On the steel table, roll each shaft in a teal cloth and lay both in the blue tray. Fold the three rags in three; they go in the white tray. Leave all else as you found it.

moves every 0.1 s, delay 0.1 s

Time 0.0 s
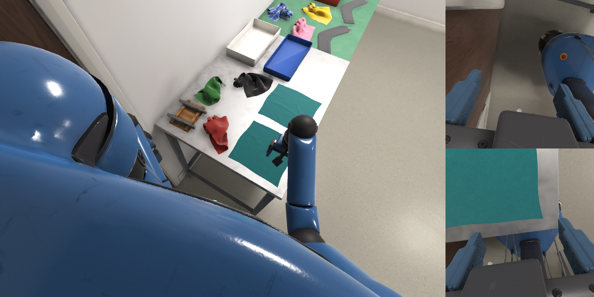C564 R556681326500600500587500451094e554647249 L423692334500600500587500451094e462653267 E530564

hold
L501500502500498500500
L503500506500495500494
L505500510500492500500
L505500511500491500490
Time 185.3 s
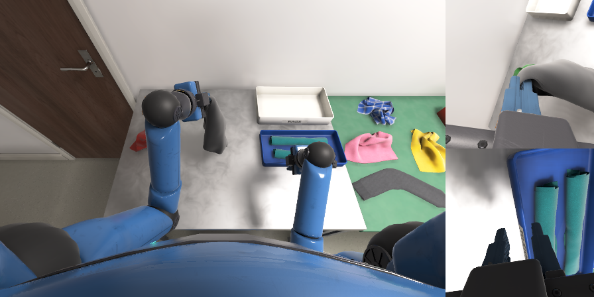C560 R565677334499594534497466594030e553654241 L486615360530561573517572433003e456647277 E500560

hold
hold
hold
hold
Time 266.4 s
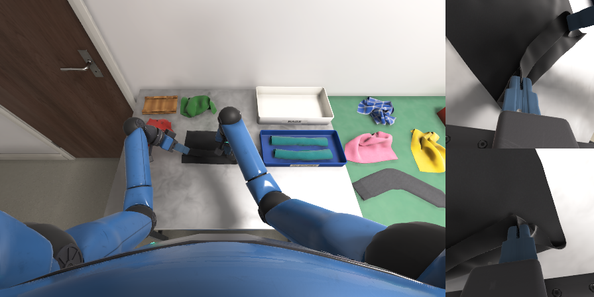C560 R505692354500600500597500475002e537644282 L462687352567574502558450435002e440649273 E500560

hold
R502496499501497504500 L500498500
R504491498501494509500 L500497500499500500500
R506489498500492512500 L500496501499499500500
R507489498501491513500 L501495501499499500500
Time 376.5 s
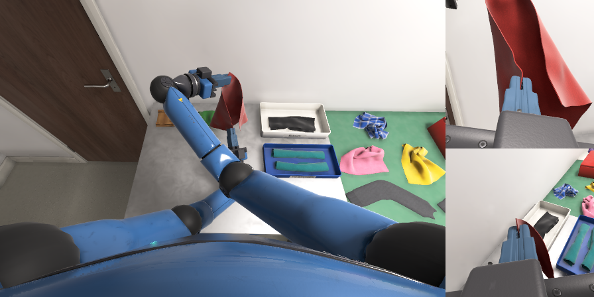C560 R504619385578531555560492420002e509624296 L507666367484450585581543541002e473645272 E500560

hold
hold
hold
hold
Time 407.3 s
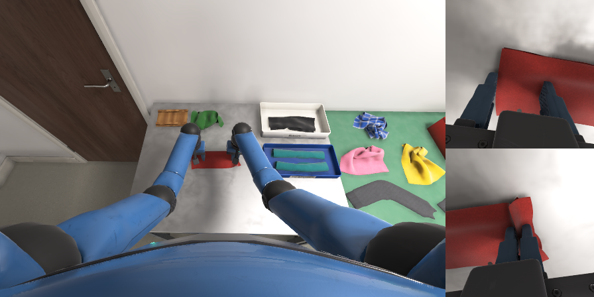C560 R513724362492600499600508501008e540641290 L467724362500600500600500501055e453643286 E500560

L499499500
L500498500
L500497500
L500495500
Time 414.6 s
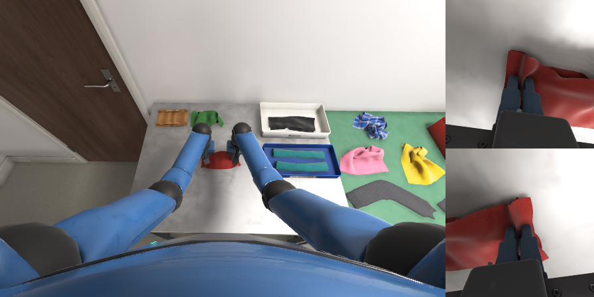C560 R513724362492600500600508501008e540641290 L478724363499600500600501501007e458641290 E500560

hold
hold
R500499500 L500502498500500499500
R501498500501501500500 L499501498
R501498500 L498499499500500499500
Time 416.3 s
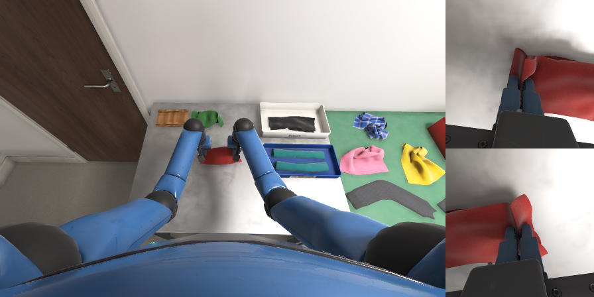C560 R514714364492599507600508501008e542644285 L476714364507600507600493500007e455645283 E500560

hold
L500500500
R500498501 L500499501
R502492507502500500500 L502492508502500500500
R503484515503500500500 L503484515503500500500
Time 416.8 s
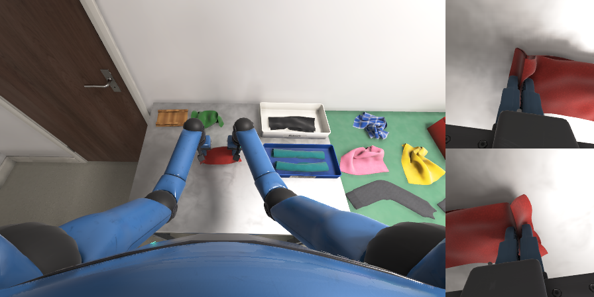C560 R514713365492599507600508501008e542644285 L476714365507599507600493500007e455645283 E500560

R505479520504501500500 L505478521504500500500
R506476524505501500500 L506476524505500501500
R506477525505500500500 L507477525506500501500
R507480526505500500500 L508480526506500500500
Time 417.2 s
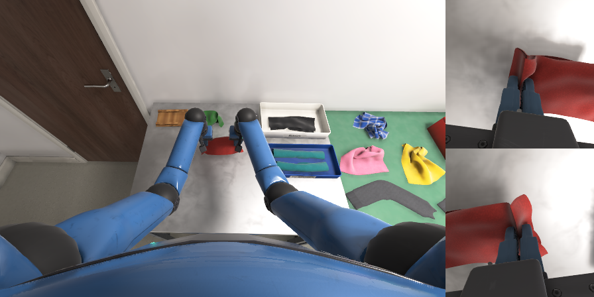C560 R516705373492599513600508501008e542642288 L478705373507599513600493500007e456642287 E500560

R509484527506501500500 L509483527505500500500
R511486527506501500500 L511485529506500500500
R514487530506501500500 L514487531506500500500
R516488531506501500500 L516488532506500500500
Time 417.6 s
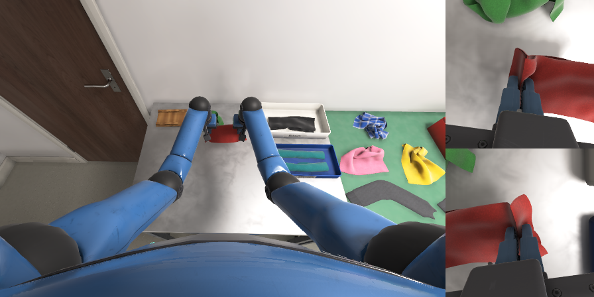C560 R520697387492597522600509501008e543638295 L483697387506597523600494499007e459637295 E500560

R517488531506501500500 L516488532507501500500
R517489531506501500500 L516490531506501500500
R516490529506500500500 L516490529506500500500
R514491526506500500500 L515490526506500500500
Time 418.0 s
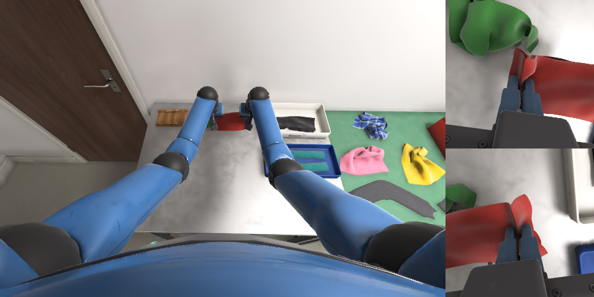C560 R527693399492595530600509500008e545633303 L489693400507595530600494498007e463628305 E500560

R512493521505501500500 L512493521505500500500
R509494516504501500500 L509494517503500500500
R505496509 L505496509502500500500
hold
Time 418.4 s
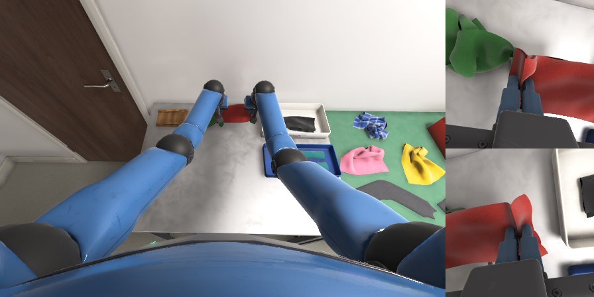C560 R532689410492592537600509500008e546628308 L495689410506593537600494497007e467618313 E500560

hold
hold
hold
hold
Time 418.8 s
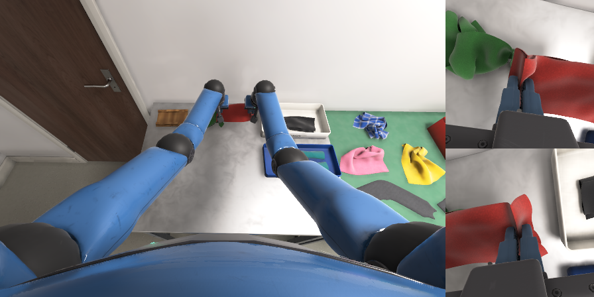C560 R533689410492592537600509500008e547628309 L495689410506592538600494497007e468618314 E500560

B500499500
B499493500
B498485500
B498476500
B497469500
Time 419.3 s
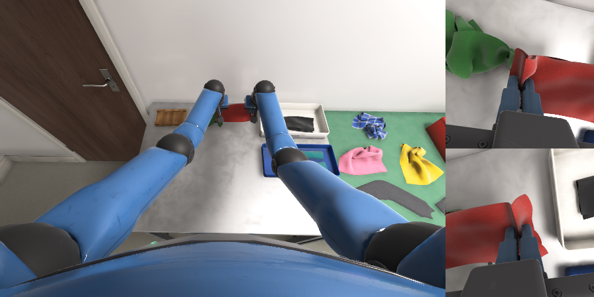C561 R533689410492592537600508500008e548628308 L496689410507592537600494497007e470618313 E500560

B496462500
B495456499
B495451499
B494448500
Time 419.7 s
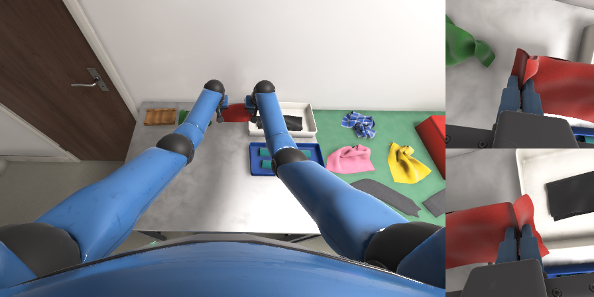C560 R533689410492592537600509500008e547628309 L495689410506592537600494497007e468618314 E500560

B494446500
B494445500
B494445500
B494447500
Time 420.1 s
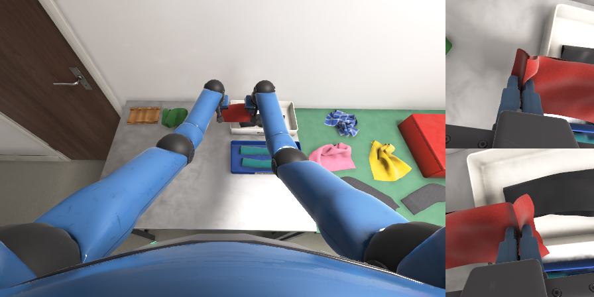C560 R533689410492592537600509500008e547628309 L495689410506592537600494497007e468618314 E500560

B495449499
B495453499
B496459500
B496465500
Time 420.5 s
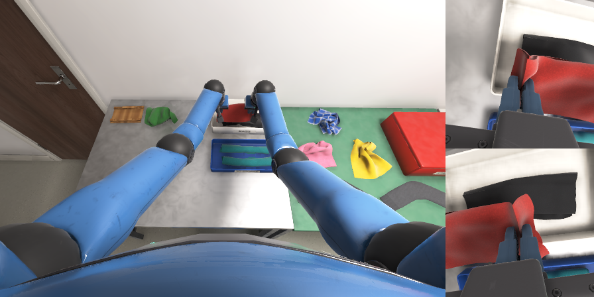C560 R532689410492592537600509500008e546628309 L494689410506593537600494497007e467618314 E500560

B497471500
B498479500
B499488500
hold
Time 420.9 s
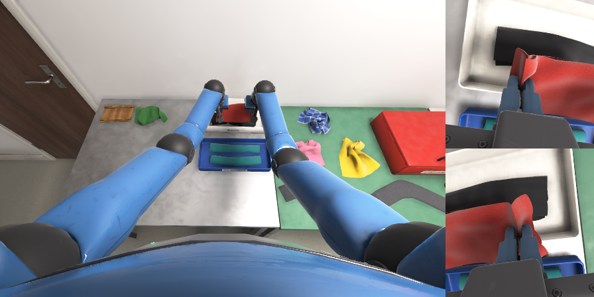C560 R532689410491592537600509500008e545628309 L494689410506592538600495497007e467618314 E500560

hold
hold
hold
hold
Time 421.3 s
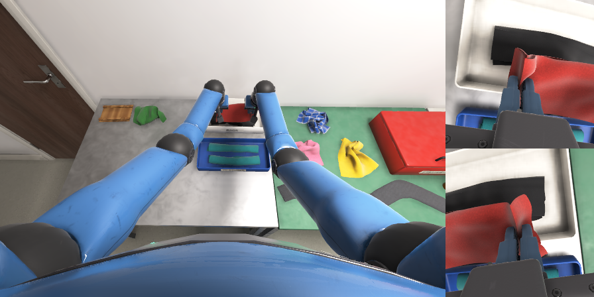C561 R533689410492592537600509500008e547628309 L495689410506592537600494497007e468618314 E500560

hold
hold
hold
hold
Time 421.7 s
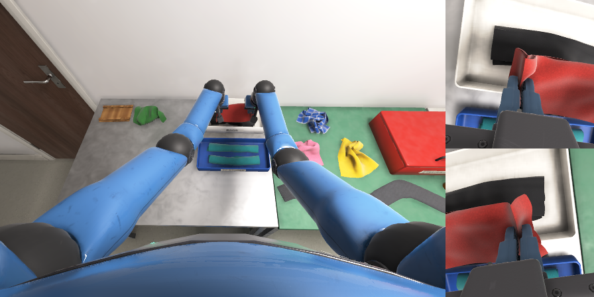C560 R532689410492592537600509500008e546628309 L495689410506592537600494497007e467618314 E500560

Re500505500 L498499500e499507499
Le499511498
R500499499e500509499 Le499511498
Re500509500 Le500510499
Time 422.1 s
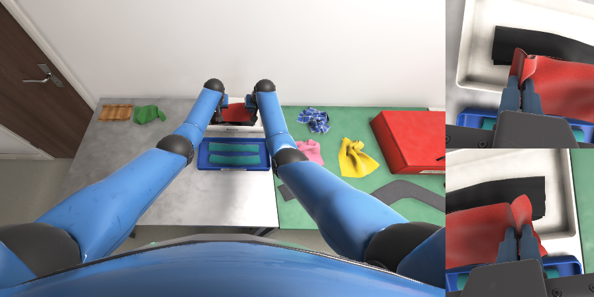C560 R533688410492592537600509500008e547628309 L495688410506593537600494497007e468619313 E500560

Re500510500 Le500512498
Re500512500 Le500514498
R500499500e500513500 L500499500e500515499
Re500514501 Le500516499
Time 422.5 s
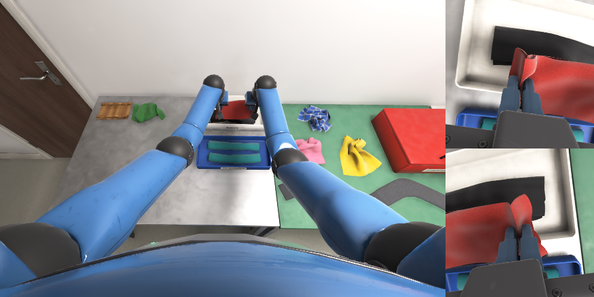C560 R532684410492592537600509500008e546629308 L495684410506592538600494497007e467620312 E500560

Re500515501 Le500517499
Re500515501 Le500517499
Re500516502 Le500518500
Re500517502 Le500518500
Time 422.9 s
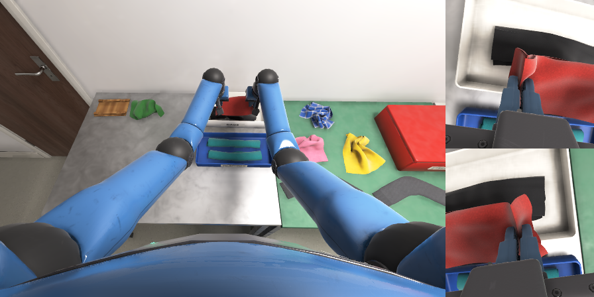C560 R533676410492592537600509500008e547628308 L495676410506592538600494497007e467620312 E500560

Re500517503 Le500519501
Re500517503 Le500518501
Re500517503 Le501518502
Re500517504 Le501517502
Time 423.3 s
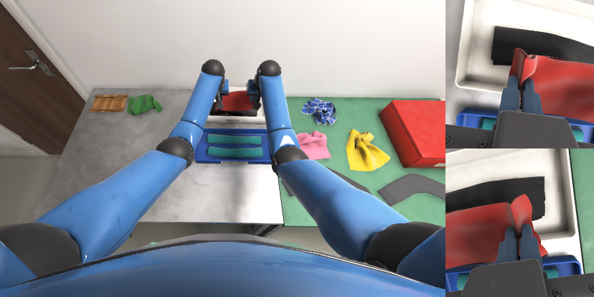C560 R533668410492592537600509500008e546628310 L495668410506592538600494497007e467621312 E500560

Re499516504 Le501517503
Re499515505 Le501516503
Re499515505 Le501516503
Re499515505 Le501515504
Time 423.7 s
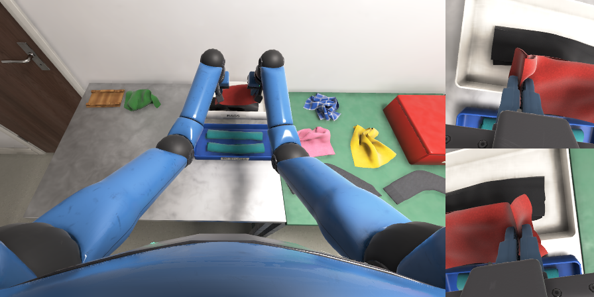C560 R533658410492592537600509500008e546625311 L495658410506592538600494497007e467618313 E500560

Re499515505 Le501515504
Re499514505 Le501515504
Re499514506 Le501514504
Re499513506 Le501514504
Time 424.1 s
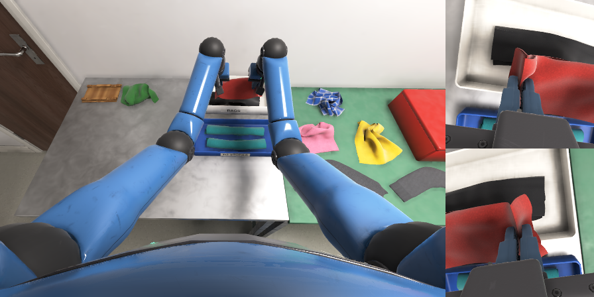C560 R533649410492592537600509500008e546623313 L495649410506592538600494497007e468616315 E500560

Re499513506 Le501514504
Re499513506 Le502513505
Re499513506 Le502513505
Re499512506 Le502513505
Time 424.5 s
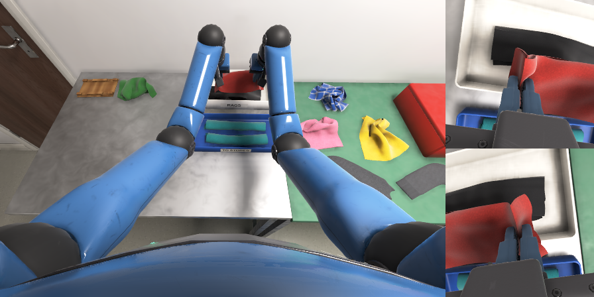C560 R532641410492592537600509500008e546621316 L495641410506592538600494497007e469614317 E500560

Re499512506 Le502512505
Re499512506 Le502512505
Re499511507 L500500499e502512505
Re499510506 Le502510505
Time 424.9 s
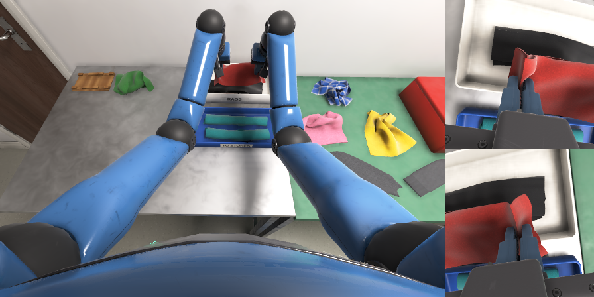C560 R532630410492592537600509500008e545616319 L495630410506592538600494497007e469610319 E500560

Re499508505 Le501508504
Re500507504 Le501507503
R500501499e500506503 Le501506503
Re500505503 Le501505503
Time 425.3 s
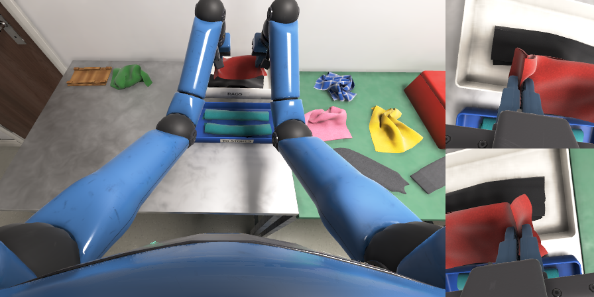C560 R532623410492592537600509500008e545612321 L495623410506592537600494497007e470606321 E500560

Re500504503 Le501505502
L500501500
Re500503502 Le500503501
hold
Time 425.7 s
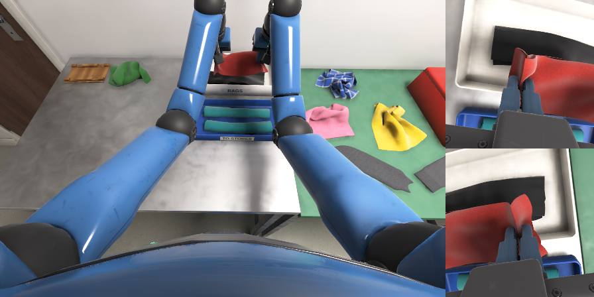C560 R532619410492592537600509500008e545610322 L495619410506592538600494497007e470604322 E500560

hold
hold
hold
hold
hold
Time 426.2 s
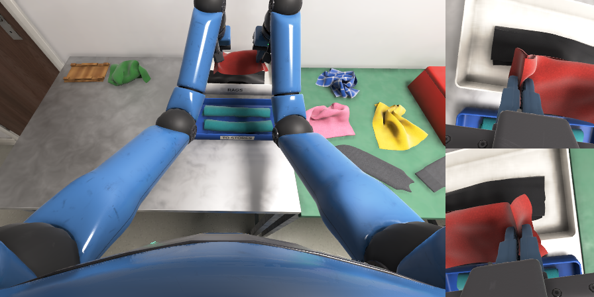C560 R532618410492592537600509500008e545610323 L495618410506592538600494497007e470604322 E500560

R500505506 L500505505
R501510512 L500510512
R501513516 L500514516
R501515517500500501500 L501515517500501500500
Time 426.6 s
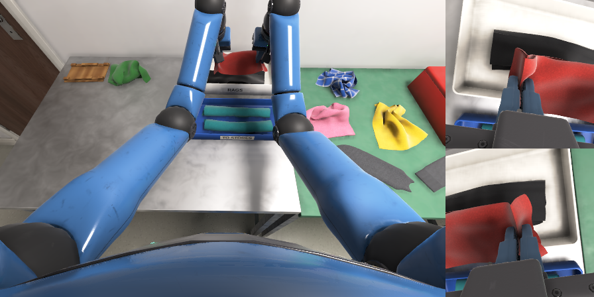C560 R533621413492592537600509500008e545609324 L495621414506593537600494497007e470602323 E500560

R501516515 L501516515
R501516511 L501517512
R500517506501501500500 L500517507
R500519503 L500518503
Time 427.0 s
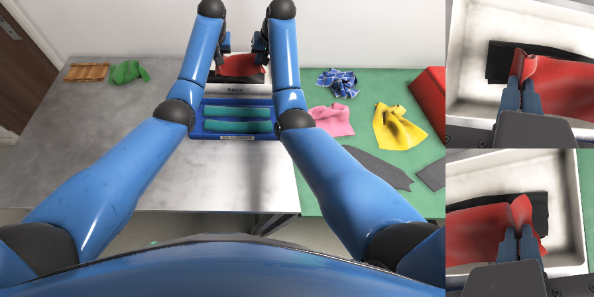C561 R533628419491593537600510500008e546606325 L495628420507593537600494496007e470598325 E500560

R500520502 L500520502
R501520502 L500520502
R501519502 L500519502
R500517502 L500517502
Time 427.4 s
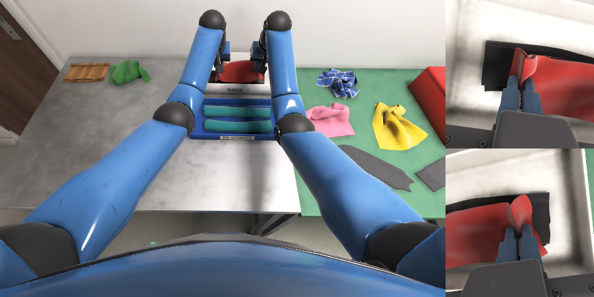C560 R533638420491592537600510499008e546609323 L495638421507593537600494496007e470600324 E500560

R500514503 L500514503
R500512504 L500512505
R500510505 L500510506
R500509506 L500508506
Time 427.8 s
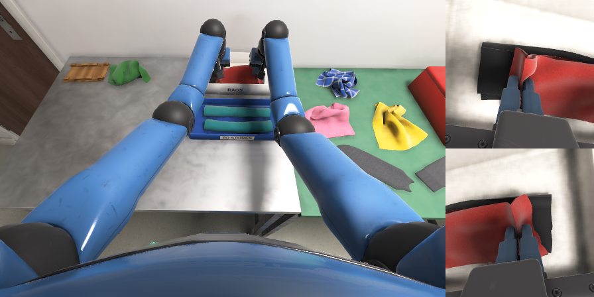C560 R533644422491592537600510499008e546610323 L495644423507593537600494496007e469599325 E500560

R500507506 L500508505
R500507504 L500507504
R500506503 L500505503
R500504502 L500505502
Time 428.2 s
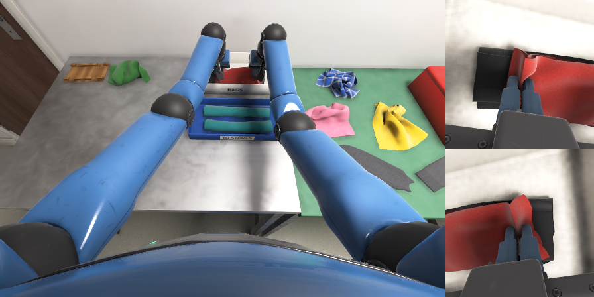C560 R533648424491592537600510499008e546608324 L495648425507593537600494496007e470595327 E500560

R500502501
L499501500500500501500
hold
hold
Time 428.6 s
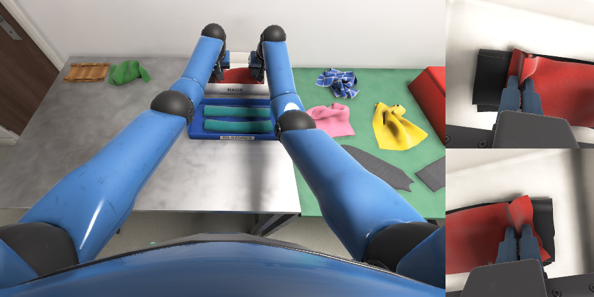C560 R533649425491592538600510499008e546607325 L495648426506593537600495496007e470593327 E500560

hold
L500501500
hold
R499500501
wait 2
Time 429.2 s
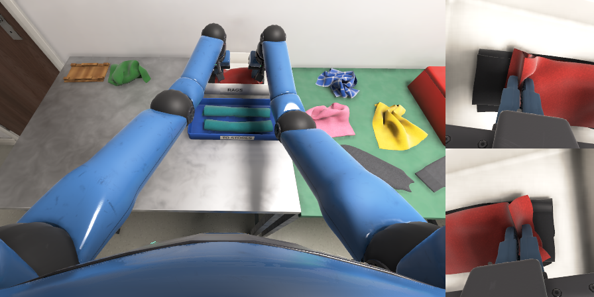C560 R533649425491592538600510499008e546607325 L495649426506593537600495496007e470593327 E500560

hold
R501500500500500499496 L500501500500500501504
R501500500500500498504 L499502500500500502500
R500501500500501498500 L499502499500500502500
R500501500500501497508 L499502499500500502509
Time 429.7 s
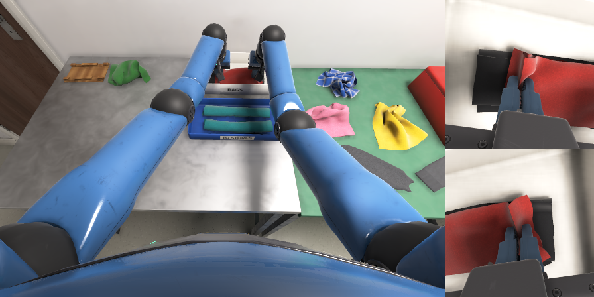C560 R533649425493592538600508499008e546607325 L495649426505593537600496496007e470592328 E500560

R501501500500501497500 L499500500500500502500
R502500500500501498511 L498499500500499502506
R502500499500500498500 L498499500500499502500
R502500499500500498506 L498499500500500502507
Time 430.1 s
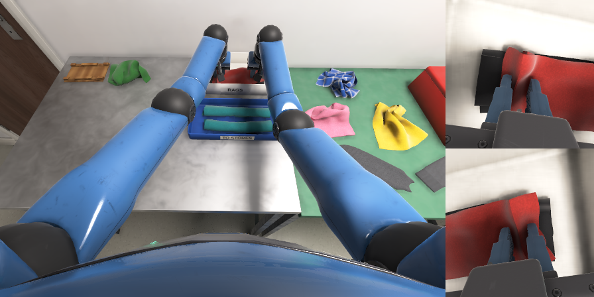C561 R534649425496593538600505498021e545606325 L495649426502593537600499497022e471591327 E500560

R502500500500500498500 L497499500
R502499500500500499507 L497500500500500501509
R503499499 L496500500
R504500499500500500507 L496499500500500500508
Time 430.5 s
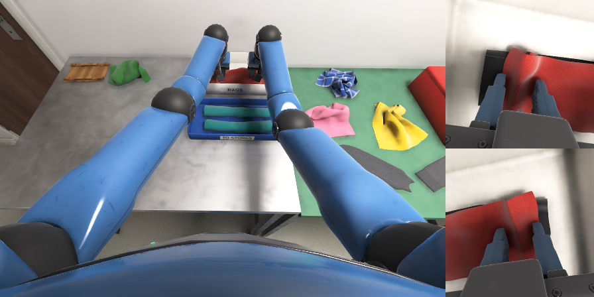C560 R534649425499593538600502498034e545606325 L493650426500593537600502497038e471591328 E500560

R504500500 L496500500
R503500500500500500507 L495500500501500500509
R504499500 L495500500
R504499500 L495500500
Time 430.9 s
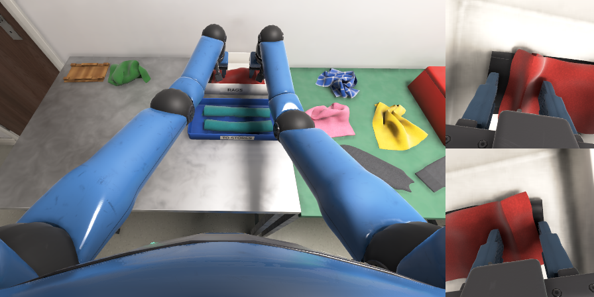C560 R536649425499593538600502498048e545607325 L491649426500593538600502497055e470593327 E500560

R503499500 L495499500
R503500499 L496500499
R503500499 L497499500
L498499500
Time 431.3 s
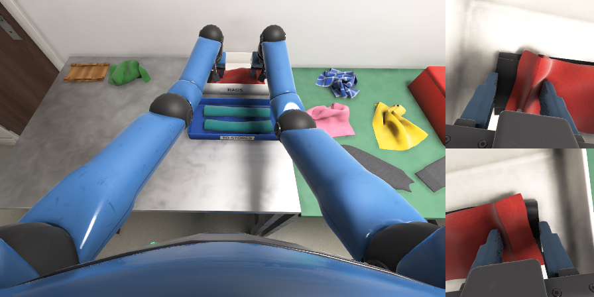C560 R537649425499593538600502498048e546607324 L489650426500593538600502497055e469595327 E500560

R500496499 L499497499
R500493498 L500494498
R500489497 L500489497
R500486495 L500485495
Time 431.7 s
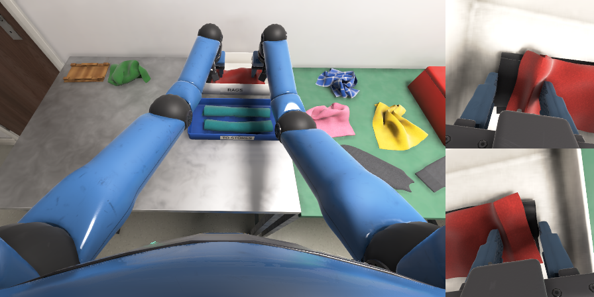C561 R538648425499593538600502498048e546607324 L489648426500593538600502497055e468596326 E500560

R500480493 L501480493
R500476491 L501476491
R500475489 L500475489
R500478490 L500477490
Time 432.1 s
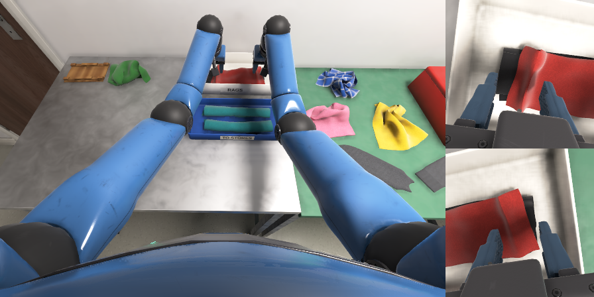C561 R538640422499593538600502498048e546608324 L489640423500593538600502497055e468599325 E500560

R500486494 L500487494
L500496498
hold
hold
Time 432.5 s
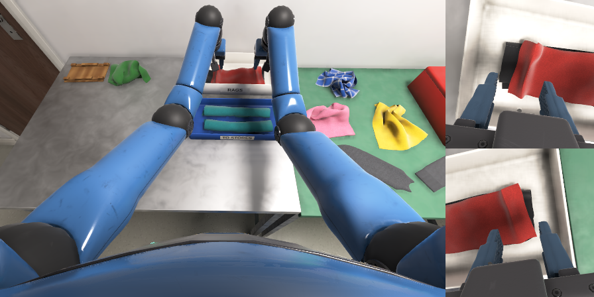C560 R538633419499593538600502498048e546609324 L489633420500592538600502497055e469601324 E500560

R497502504501500500500 L502502504500500500495
R495504507502500500492 L504504507501500500488
R493506510502500500500 L507506509503500500500
R492507512503500500486 L508507511503500500479
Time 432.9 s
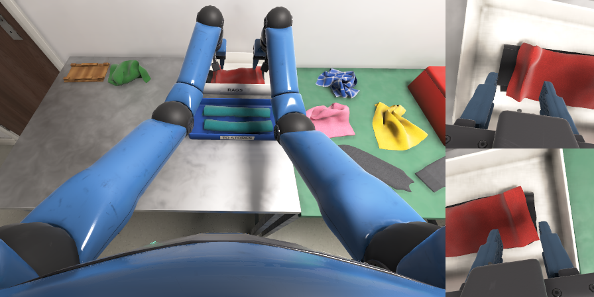C560 R537634421499592539600502498048e546608324 L490635422500592538600502497055e469599325 E500560

R492508512503500500500 L508508512503500500500
R493509511503500500500 L507509512503500500500
R494509510503500500500 L506509510503500500500
R496510509 L504509508
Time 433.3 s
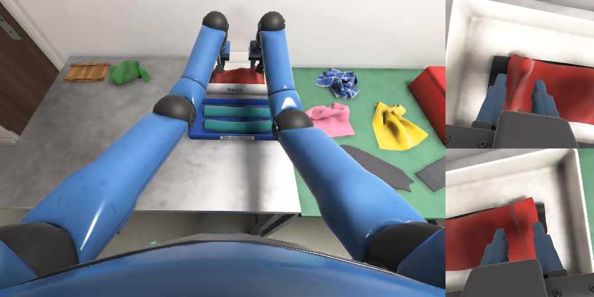C561 R534638426499591542600502498034e544606325 L493638427499591542600502497034e471594326 E500560

R498511507 L502510507
R500512506 L500512507
R500512504 L500513505
R500511503 L500511503
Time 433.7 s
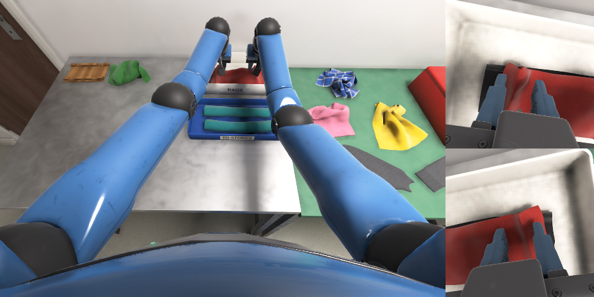C560 R533644430499590544600502498034e543604326 L494644431499590544600502497034e472586329 E500560

R500510501 L500509500e500492501
R500508500 L500507499e499503499
R500507500 L500506498e500502500
R500504500 L500504499e499499499
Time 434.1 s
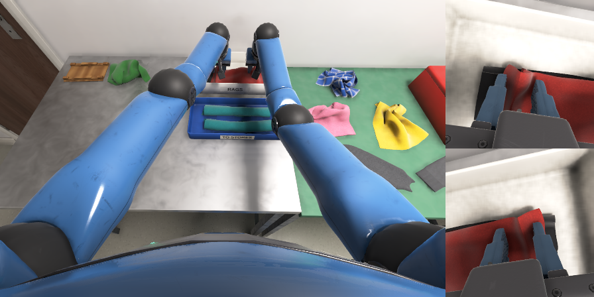C560 R533647431499590544600502498034e543603326 L494647431499590544600502497034e472581330 E500560

L500503499
R500501499
hold
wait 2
R500501498 L501500499e501495501
